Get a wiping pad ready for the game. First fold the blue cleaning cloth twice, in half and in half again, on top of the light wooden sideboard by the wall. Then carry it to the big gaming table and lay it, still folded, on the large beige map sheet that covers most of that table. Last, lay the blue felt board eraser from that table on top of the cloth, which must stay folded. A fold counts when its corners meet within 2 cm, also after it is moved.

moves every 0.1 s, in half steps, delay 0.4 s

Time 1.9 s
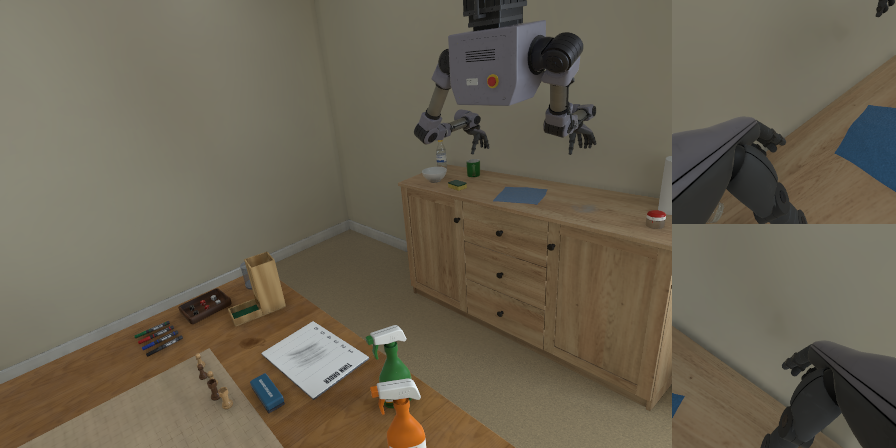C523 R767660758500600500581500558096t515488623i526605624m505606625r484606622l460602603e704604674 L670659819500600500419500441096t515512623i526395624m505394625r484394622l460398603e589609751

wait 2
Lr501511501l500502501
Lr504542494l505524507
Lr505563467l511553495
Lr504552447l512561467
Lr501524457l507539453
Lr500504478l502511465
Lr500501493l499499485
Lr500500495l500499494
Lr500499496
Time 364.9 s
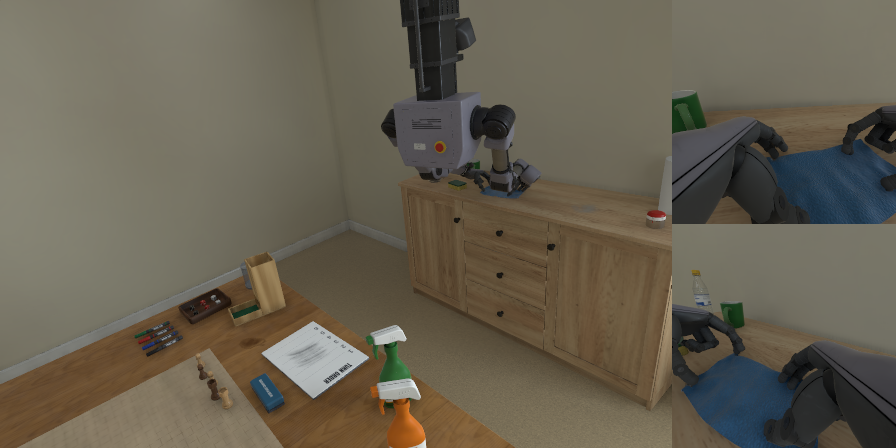C523 R700714787458581540557490581049t515515624i523579625m505579625r489540566l473538559e654660689 L677711813545581463430507429078t515500624i525406626m505406625r489460566l473463559e590656750

Rt498498500 L500502500
hold
L498502500
Rt498497500
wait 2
L499508492500502500500t500499500
L499514488500504500500
L499514490
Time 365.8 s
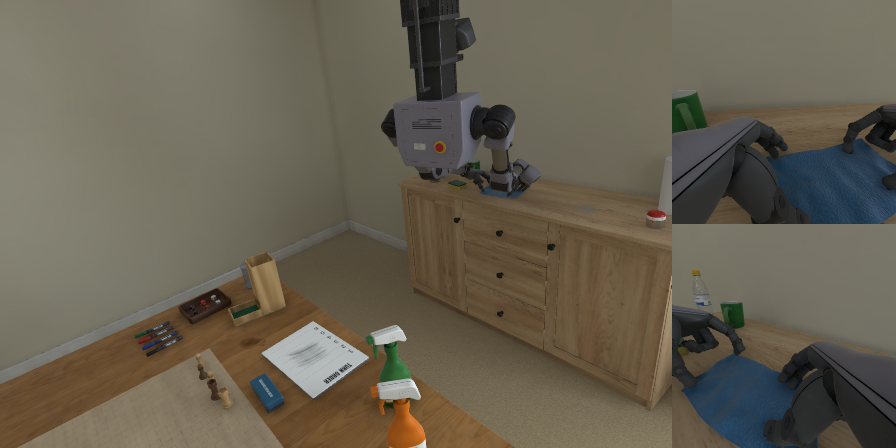C523 R700714787458581540557490581050t515515624i523579625m505579625r489540566l473538559e654660689 L676711813545581463430507429081t515501624i525406625m505405625r489460566l473463559e590656751

L498510496
hold
hold
hold
L500502500m500501500
L500504500
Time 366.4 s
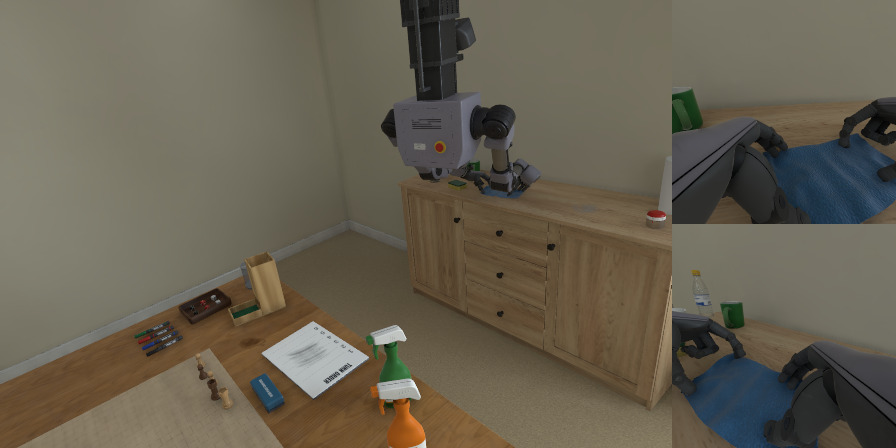C523 R700714787458581540557490581050t515514624i523579625m505579625r489540566l473538559e654660689 L676713811545581462429507430080t515500624i525406625m505405625r489460566l473463559e590656750

L500504500
L500506500
hold
L498504498500500500500
Lt499497500m500501500
Rt498499501 L500504498i500502500
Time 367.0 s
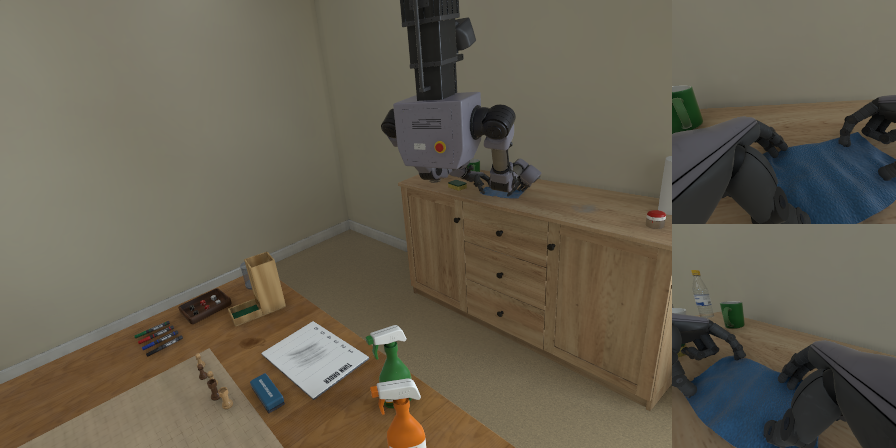C523 R700714787458581540557490581050t515514624i523579625m505579625r489540566l473538559e654660689 L676714811545581462429507430080t515500624i525406625m505406625r489460566l473463559e590656751

L502506500t499497500i500503500m500502500
Lt499496500i500501500m500501500
Rt498498500 L500504500502500500500m500501500r500500499
L500504500t499496500i500501500m500501500l500500499
Rt498498499 L502504500500500500500t499496501i500501500
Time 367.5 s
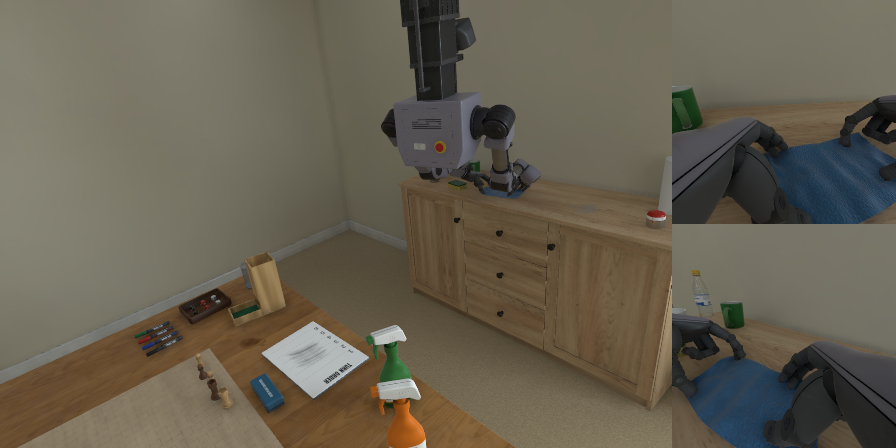C523 R700714787458581540557490581050t515514624i523579625m505579625r489540566l473538559e654660689 L676714811545581463429507430079t516500624i525406625m505407625r489460566l473463559e590656751

R498502500 L502504500498500502500r500500499
L502502502496500504500i500501500m500501501
L502502502496500504500t499497500
L502504502
Rt499499500 L502506500498500502500
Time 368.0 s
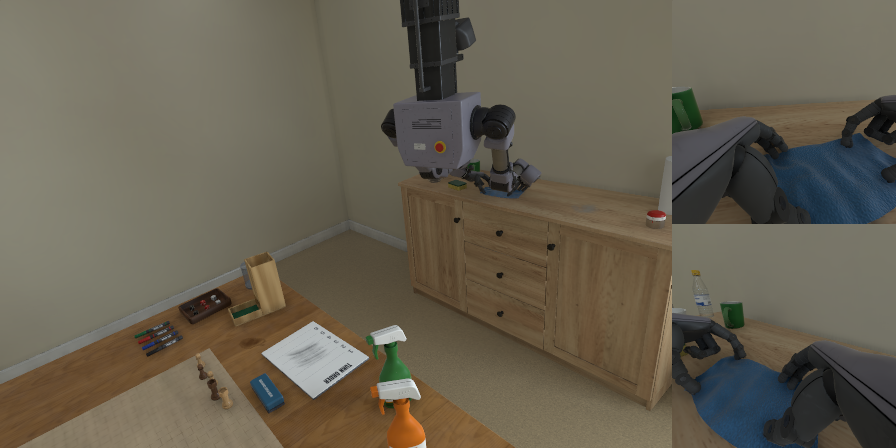C523 R700714787458581540557490581050t515514625i523579625m505579625r489540566l473538559e654660689 L677714812545581463429508430075t516499624i525408625m505409625r489460565l473463558e590655752

R500504498 Lt500499500i500501500m500499500
L500504498
R498502498 L500506498t500498500i500501500
L502506500
L502504500i500501500m500499501
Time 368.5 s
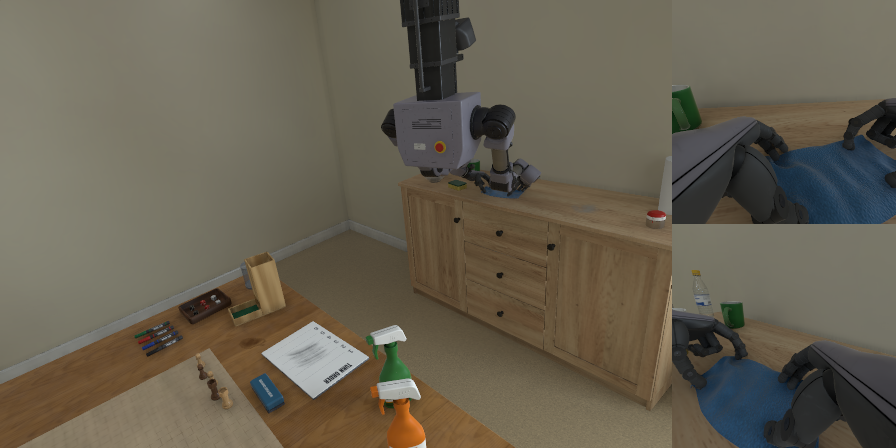C523 R700714787458581540557490581050t515514624i523579625m505579625r489540566l473538559e654660689 L678714813544581461429505430069t515495625i525409625m505412625r489460564l473463558e592653754

L502504500m500499501
Rt499499500 Lt500499500i500501500
L502506500i500501500m500499501
Lt500498500
Li500501500m500499501
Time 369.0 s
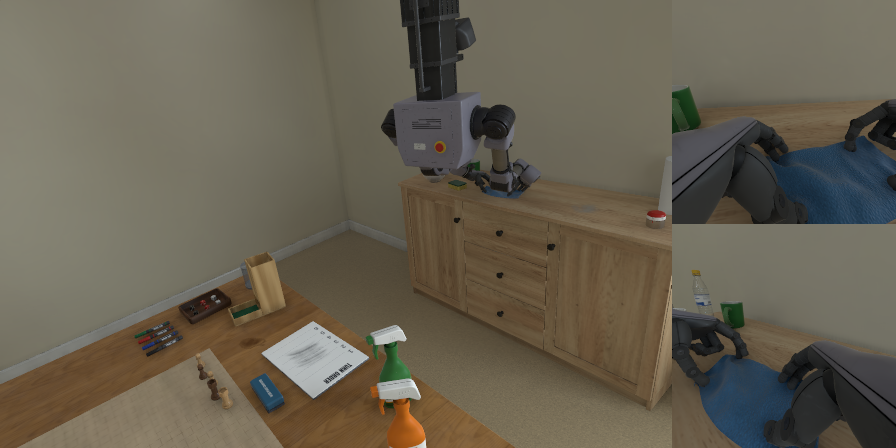C523 R700714787458581540557490581050t515514624i523579625m505579625r489540566l473538559e654660689 L679714814544581461429505430067t515493624i524410625m505413624r489460564l473463558e593652754

L498504498i500502500
hold
R500504500 Lt500499500m500499500
Lt500498500i500501500
R498502498
Rt498500500 Lm500500501
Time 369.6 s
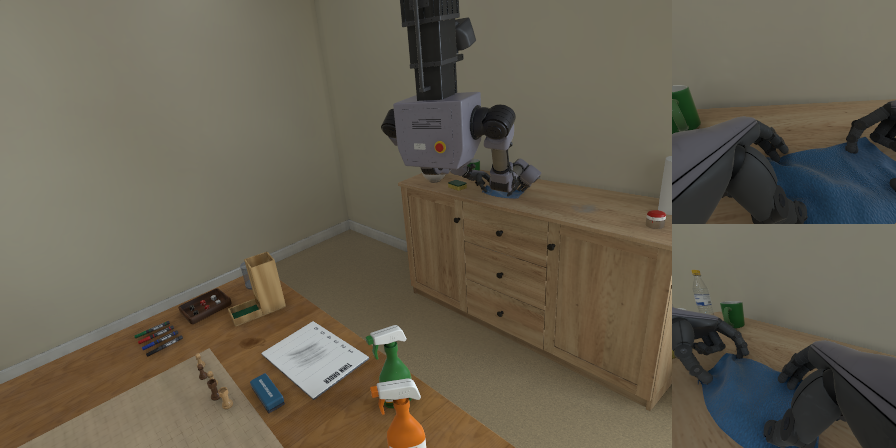C523 R700714787458581540557490581050t515514624i523579625m505579625r489540566l473538559e654660689 L679714814544581461429505430063t516491624i524412625m505415625r489460564l473463558e593651755

Li500501500
hold
Lt499499500
L498506496502500500500
L497508494504500498500t500501500m500499500
L493508491502500496500t500503500i500499500m500497500r500500501l500500501
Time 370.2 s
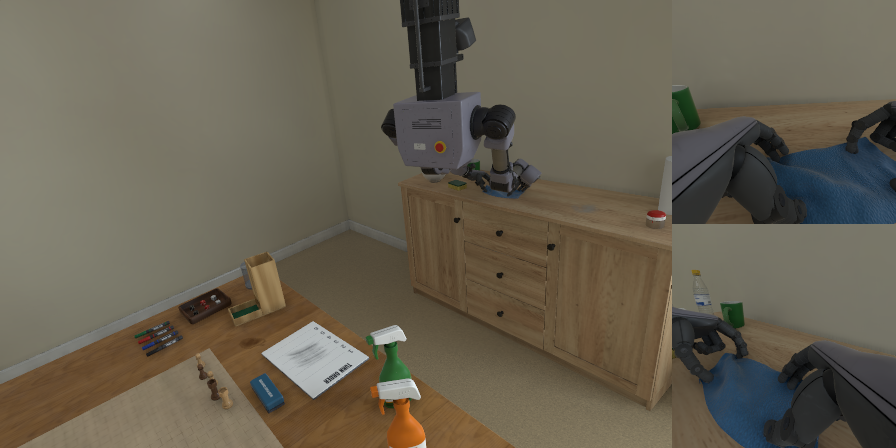C523 R700714787458581540557490581050t515515624i523579625m505579625r489540566l473538559e654660689 L679714814544581461429505430060t516490624i524413625m505416625r489460564l473463558e593651755

Lt500507500i500496500m500495500r500500502
L495506494t499505500i500499500m500498500
L493506491t499509500i500496500m500495501
Rt498499500 L493506491t498506500i500499500m500497501
L495506492t498509499i500496500m500494500
L495506494i500498500m500497500
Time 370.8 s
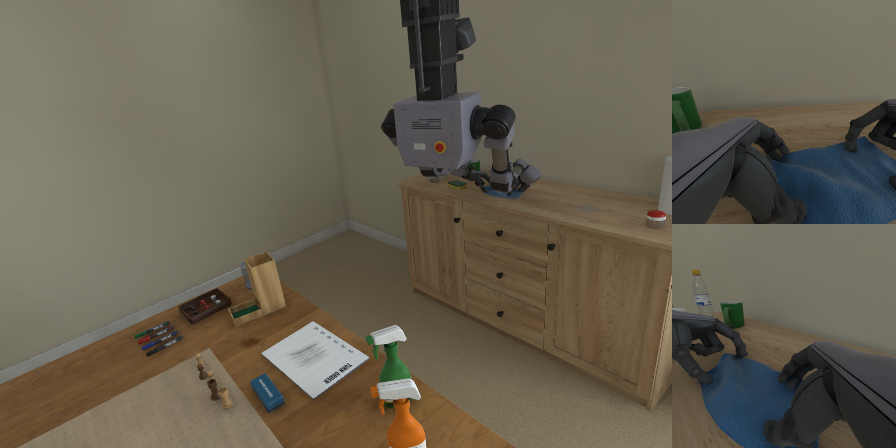C523 R700714787458581540557490581050t515515624i523579625m505579625r489540566l473538559e654660689 L679714814546581463429508430063t516490625i524413625m505413625r489460565l473463559e592653754

L493506491t497510499i500495500m500493500
L495506494500500502500t497511499i500495500m500493500
L497506494t497510499m500493500
hold
hold
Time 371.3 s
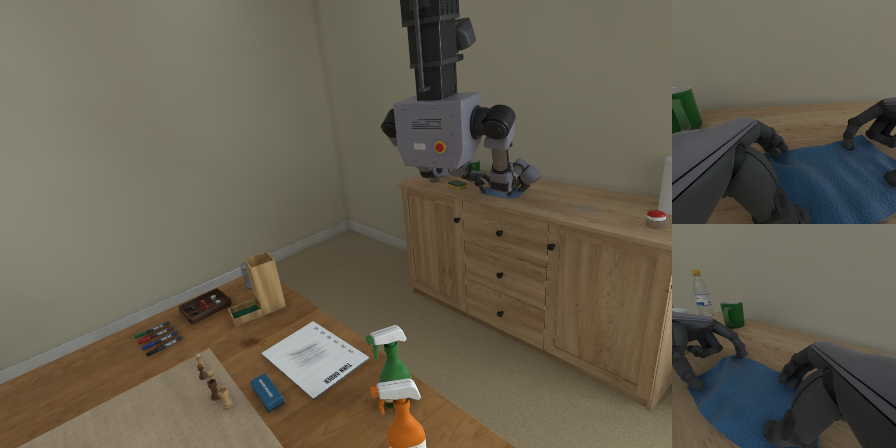C523 R700714787458581540557490581050t515514624i523579625m505579625r489540566l473538559e654660689 L678714813545581463429508430075t516498624i525408625m505407625r489460566l473463559e591655752

Lt500497501i500501500m500501500r500500499
Lt500496501l500500499
Rt498499501 Lr500500498
Lm500501500
L498506498
R498502500 L498504498t499495500m500502500
R496488500 L498490498t499490501i500503500m500505500r500500499l500499499
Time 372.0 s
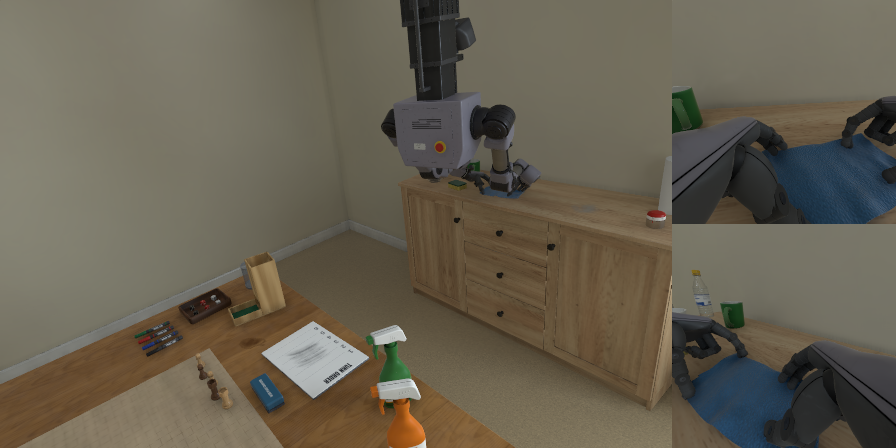C523 R700714787458581540557490581050t515515624i523579625m505579625r489540566l473538559e654660689 L677714812545581463429507430089t516507624i525405626m505401625r489460565l473463558e590655751

R492472501500498500500t499501499i500498500m500498500 L498476498500502500500t500484502i500506501m500508500r500500497l500500498
R481472506502490500500t501502499i500499500m500499500 L500476502498504500500t501474501i499513501m500513500l500500498
R473482510502482500500t502511498i500495499m500495499r500500499l500500499 L501484506498508502500t501474498i499514500m500513499r500500497l500500498
R467492511502478500500t501502500i500499500m500499500r500500501l500499500 L499490508500510502500t499511498i500496499m500501500r500500504l500500503
R463496513502478500500t500503500i500496500m500496500 L500496506498510502500t499518498i501494499m500499500
R461498511502478500500t500502501i500496501m500496501r500500501l500500501 L500498504498510502500t499516499i500497499m500501500
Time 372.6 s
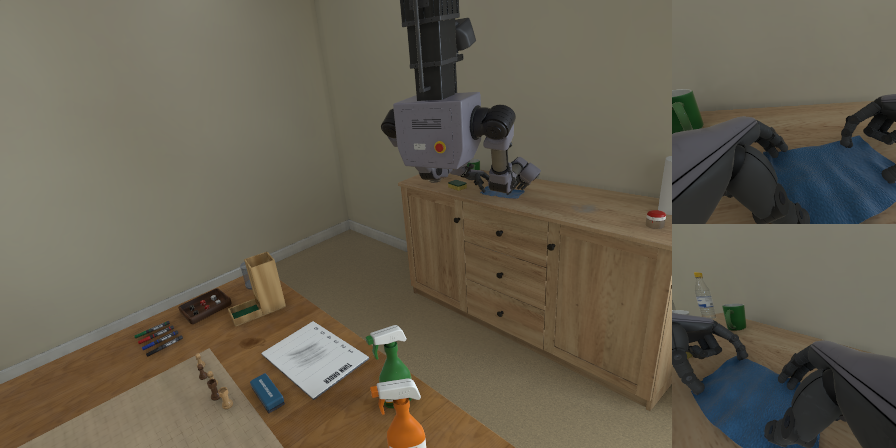C523 R698710787457581540556490582049t514515625i523578625m505578625r489540566l473538559e653660689 L677711812544581462428507431071t515495626i525409626m505408625r489460563l473462557e590656751

R461498511502478500500t500505500i499494500m500494500 L500498506498512502500t500499499i499507499m500507500
R457500512502478500500t500505500i500495500m500495500 L500498506498512502500t500492500i499510500m500510500
R451500516500476500500t500505500i499494500m500495500 L499500508500512502500t500489500i499510500m500511500
R444504517500474500500t500504500i499495500m500495500 L499502510500514502500t500489500i499511500m500505500
R442508517502472500500t500504500i500496500m500495500 L501502510498516502500t500489500i500505500m500504500
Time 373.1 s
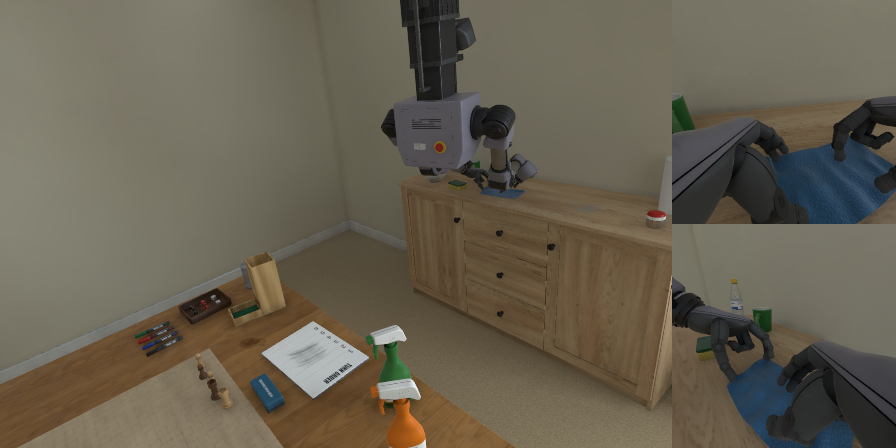C523 R688708790450581532539488591037t515521625i523573626m505573625r489540566l473537560e653659691 L677709813539581457422504437067t515496624i524413625m505415625r489460566l473462559e591652756

R446506518502476500500t501506499i500496499m500496499r500500499l500500499 L503504512498514502500t500497500i500505500m500503500
R457504512502480500500t500501500i500499500m500499500 L497502508500510502500t500497500e539390567
R473504508500488500500t500501500i500499500m500499500 L494496501500506502500t500498500i500502500m500501500e526416544
R490502503m500500501 Lt501489498i500505499m500504499r500500498l500500498e511464517
Rr500500501 Lt500499500i500500501m500500501r500500501l500501500
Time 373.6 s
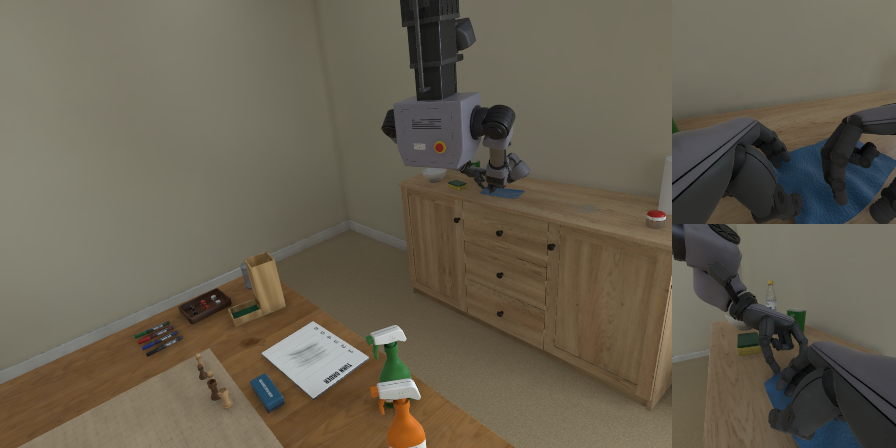C523 R674709794444580520517487598023t515528624i522565625m505565625r489540566l473538560e652655697 L676710815532581451415502448039t515481624i523427625m505426625r489460566l473462559e595643765

R500500498500500500500 Lt500497500i500502500m500502500r500500501l500501500
Lt500504501i500498501m500498501r500500501l500500501
R502500500m500500499 Li500499500m500499500
Lt500502500
hold
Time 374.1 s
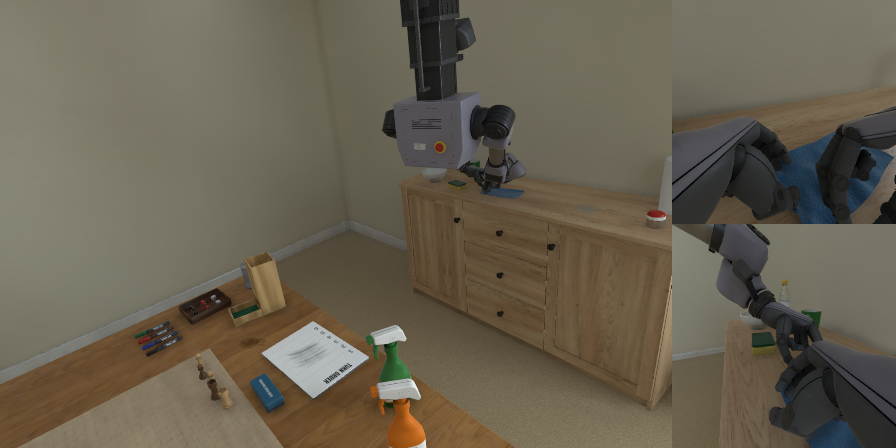C523 R669710795443580516510487599020t515530624i522564625m505564626r489540566l473538559e652652700 L676710815530581450413502451030t515475624i523430625m505430625r489460566l473463559e601627775

R500502500 L502502500502498504500
R502506502498500500500 L508506499505494508500
R504508502496500500500 L512508499509492513500
R504508502496500500500 L514508499509490515500
R500512502 L510508499507492513500
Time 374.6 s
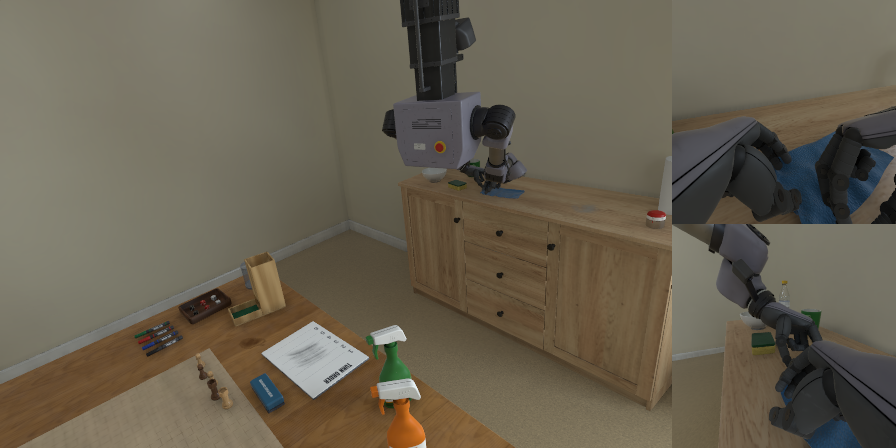C523 R669710795443580516510487599020t515530624i522564625m505564625r489540566l473538559e652652700 L676710816529582450413501451034t515478624i523429626m505429625r489460566l473463559e601627775

R500512502 L504510496503496506500
R500510500 L500510500502498502500
R500504500 L498506500
hold
hold
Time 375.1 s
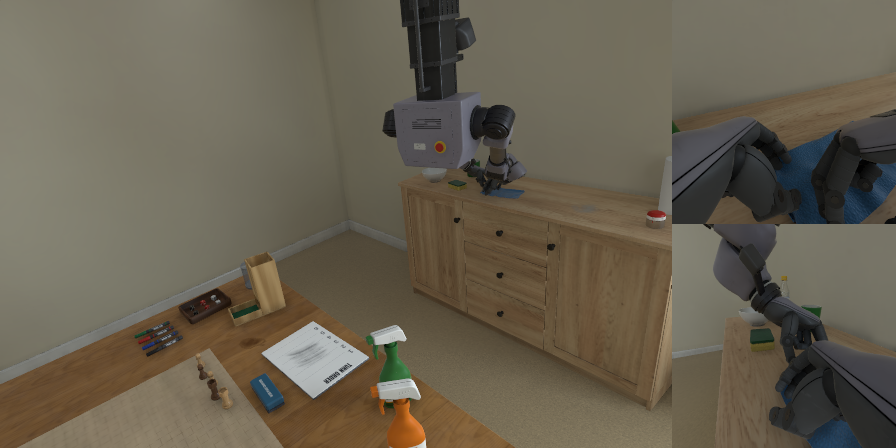C523 R670712795443581514509489599020t515530624i522564625m505564625r489540566l473538559e654651702 L678712815524587457417495445034t515478624i523429626m505429625r489460566l473463559e606621774

hold
hold
L500500500
R498500500
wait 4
R500502500 L500502500
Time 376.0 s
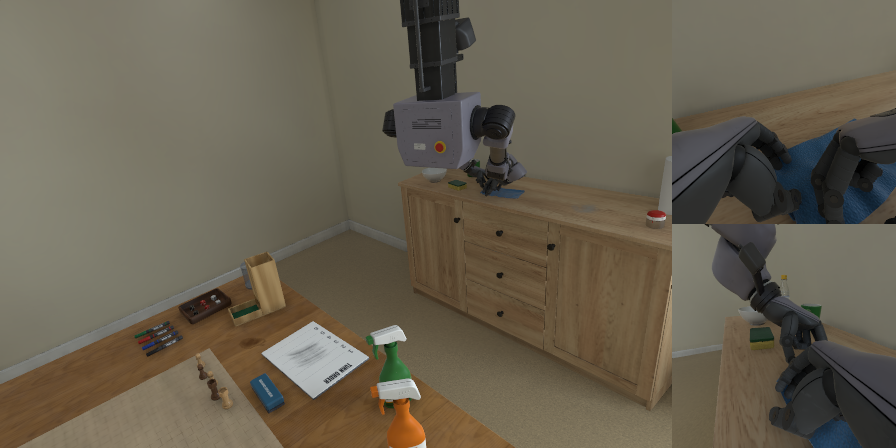C523 R670713795443581515510489599020t515530624i522564625m505564625r489540566l473538559e654650702 L678713815524587458417495444034t515478624i523429626m505429625r489460566l473463559e606621773

L500504500
R500504500
L498504498m500499501
hold
R498504500m500501501 Lm500498501
hold
R502502496 L498502498
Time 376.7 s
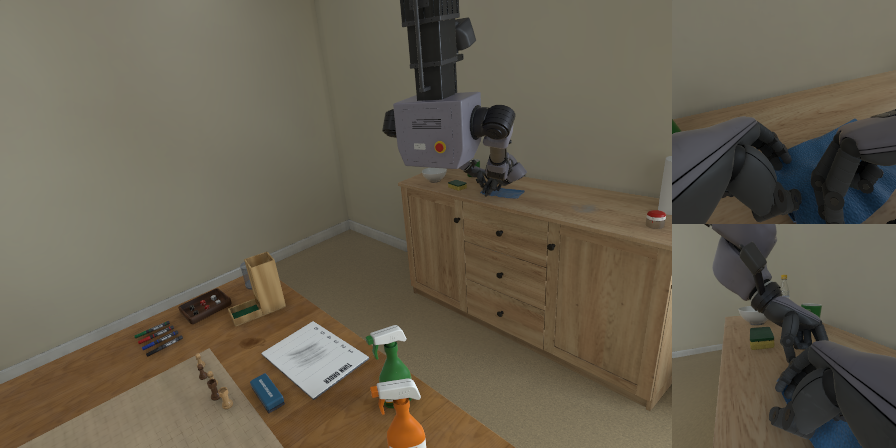C523 R670714795443581515510489599020t515530624i522564625m505564625r489540566l473538559e654650702 L678713815524587458417496444034t515478624i523429626m505430625r489460566l473463559e606622773

R507502491 Lm500497501
R511504485498500500500
R513504483
R515504483 Lm500497502
R515504483
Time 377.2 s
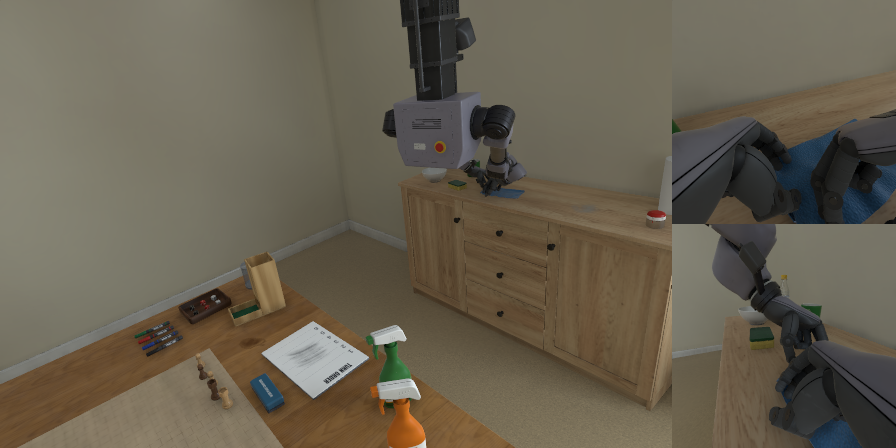C523 R670714795443581515510489599020t515530624i522564625m505564625r489540566l473538559e655650702 L678713815524587458417496444033t515478624i523429626m505430625r489460566l473463559e606622773

R515504483
R513504483m500499500 Lm500496501
R511504487
R507504491m500498500
L498502498m500496501
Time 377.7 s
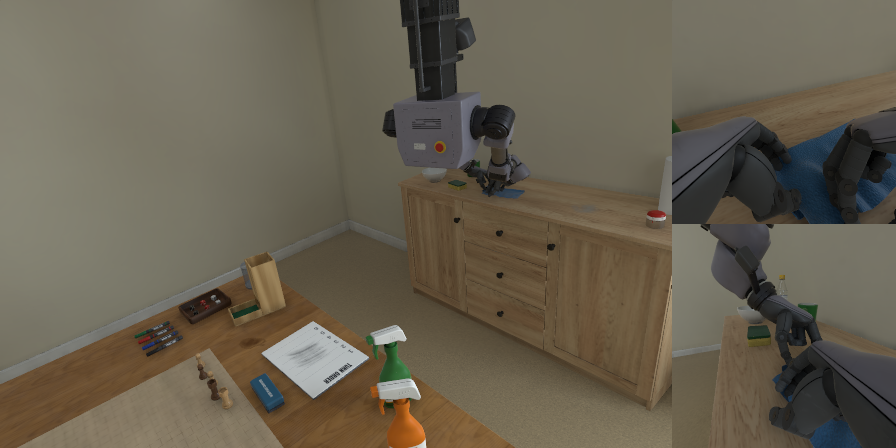C523 R673714792443581515510489599021t515530624i522564625m505566626r489540566l473538559e656651700 L678713816524587458417496444033t515478624i523429626m505430625r489460566l473463559e606622773

Lm500496501
R500504496 Lm500496501
Rm500497499
hold
L498504498502500498500
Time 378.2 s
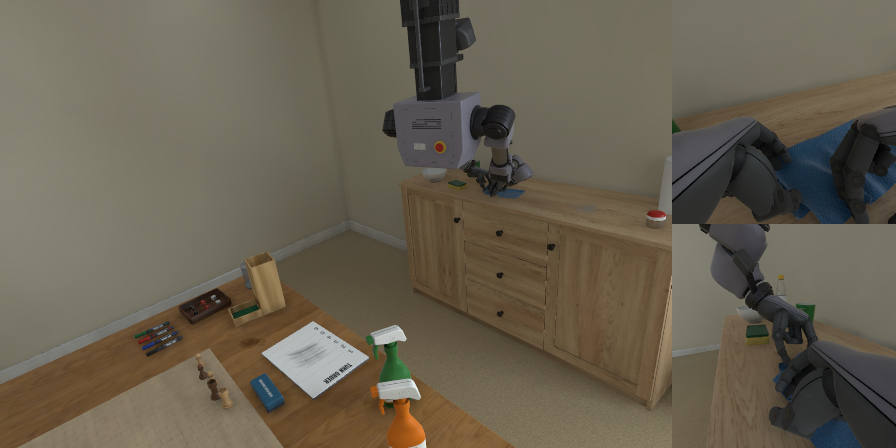C523 R675714790443581515509489599020t515530624i522564625m505566626r489540566l473538559e657652698 L678713815524587458417496444034t515478624i523429626m505429625r489460566l473463559e606622773

L498506500504500496500
Lm500496502
hold
L498504498500500500500
Lm500495502
hold
R496502500
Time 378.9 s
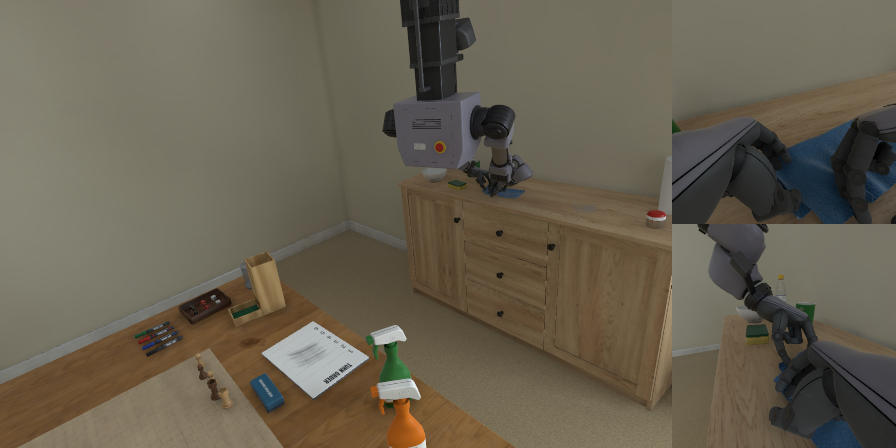C523 R675714790443581514510489599020t515530624i522564625m505565625r489540566l473538559e657652698 L678713816525588460417498444034t515478624i523429626m505429625r489460566l473463559e606621773

R492502505 L498506498m500494502
R485502511m500498499
R485502513
R483502515m500501500
R485500515m500502501
